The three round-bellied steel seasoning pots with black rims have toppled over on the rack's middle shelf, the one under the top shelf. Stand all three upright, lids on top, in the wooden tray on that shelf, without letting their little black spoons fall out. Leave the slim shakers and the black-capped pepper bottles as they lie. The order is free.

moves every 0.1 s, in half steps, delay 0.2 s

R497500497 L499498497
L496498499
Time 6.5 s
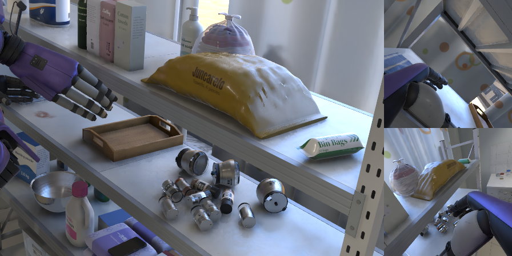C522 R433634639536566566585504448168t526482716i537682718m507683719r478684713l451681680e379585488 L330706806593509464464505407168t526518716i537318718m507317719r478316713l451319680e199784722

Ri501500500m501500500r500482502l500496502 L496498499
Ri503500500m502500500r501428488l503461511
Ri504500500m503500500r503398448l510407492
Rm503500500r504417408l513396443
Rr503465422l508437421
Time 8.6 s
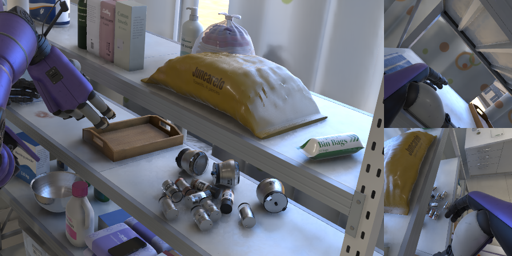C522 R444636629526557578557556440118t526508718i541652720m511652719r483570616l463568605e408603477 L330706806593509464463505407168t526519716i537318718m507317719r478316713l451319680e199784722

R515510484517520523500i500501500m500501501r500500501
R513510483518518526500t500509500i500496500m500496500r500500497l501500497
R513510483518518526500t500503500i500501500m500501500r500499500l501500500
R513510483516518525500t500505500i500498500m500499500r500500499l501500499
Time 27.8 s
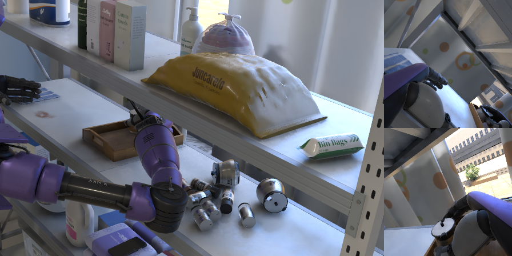C522 R464710777444546569571484568089t527524718i542637720m511642719r482574600l461573591e500697583 L330706806593509464464505407168t526519716i537318718m507317719r478316713l451319680e198784722

Ri500504500m500501500l502496506
Ri500495500r500499508l502498505
Ri500493500l501500503
Rr500500503l501500503
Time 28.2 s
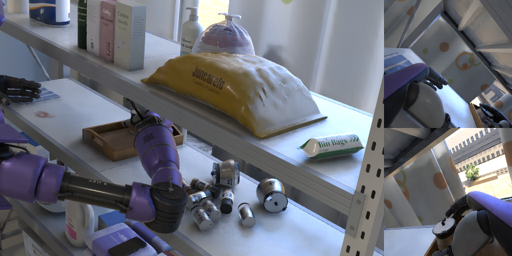C522 R464710777444546569571484568115t527513718i541657719m511652719r482570612l462568601e500697583 L330706806593509464464505407168t526519716i537318718m507317719r478316713l451319680e198784722

hold
hold
hold
hold
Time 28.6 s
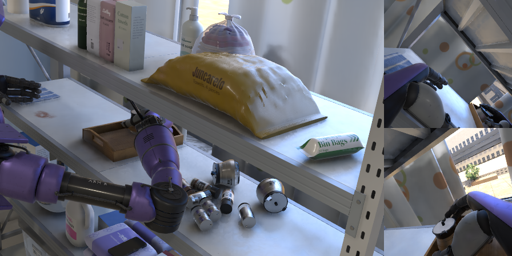C522 R464710777444546569571484568113t527513718i541652719m511652719r482570615l463568604e500697582 L330706806593509464464505407168t526519716i537318718m507317719r478316713l451319680e198784722

R494498498
hold
hold
hold
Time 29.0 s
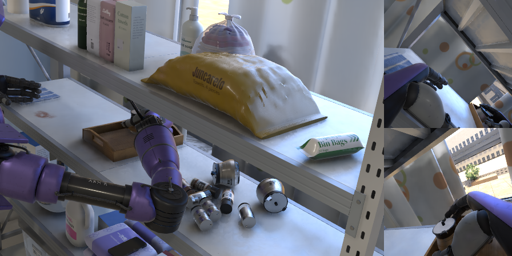C522 R464710777444546569571484568113t527513718i541652719m511652719r482570615l463568604e500698582 L330706806593509464464505407168t526519716i537318718m507317719r478316713l451319680e198784722

R508478486
R522454470
R537438452500500496500
R545442438497500492500e510420457
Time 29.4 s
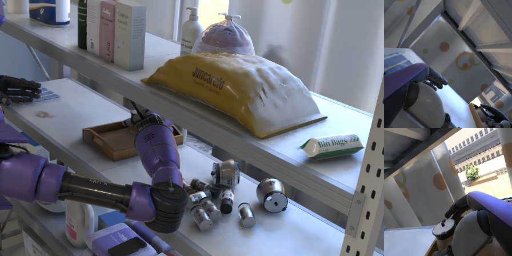C522 R465708776444546569572484568113t527513718i541652719m511652719r482570615l463568604e501697582 L330706807593509464464505407168t526519716i537318718m507317719r478316713l451319680e198784722

R551462423494502483500e506428445
R554484414492504476500e501446430
R552498407492504471500
R554498409493502467500
